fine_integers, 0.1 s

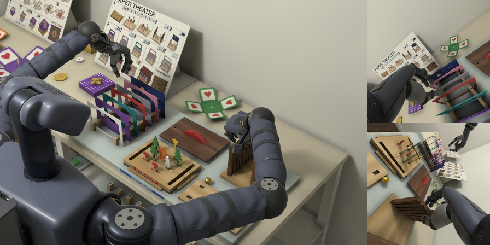R 693 -149 938, 42 -2 -91, 11 99 3, 28, tips 15 25 124, 24 68 125, 6 69 125, -10 40 66, -22 39 60. L 701 341 1011, 0 0 -100, -99 12 0, 16, tips 15 -31 124, 23 -63 125, 6 -62 125, -10 -40 66, -21 -39 59. Base. Camera -488 -757 2066, 64 45 -62, 57 -82 -1
69274,-14861,93833,1574,26983,21,2825,1522,2510,12418,2360,6819,12520,632,6851,12524,-973,4019,6580,-2155,3880,5961,70129,34080,101104,-20870,23477,-27,1617,1522,-3097,12445,2337,-6256,12503,582,-6171,12546,-987,-4021,6638,-2123,-3864,5914,0,0,0

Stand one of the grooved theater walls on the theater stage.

69340,-15186,93807,1509,27029,-6,2695,1528,2694,12421,2359,6623,12519,631,6660,12527,-977,4035,6632,-2131,3851,5962,70156,34110,101091,-20872,23477,-28,1590,1528,-3087,12446,2388,-6260,12483,582,-6110,12501,-1037,-4019,6589,-2080,-3866,5935,-3,0,1
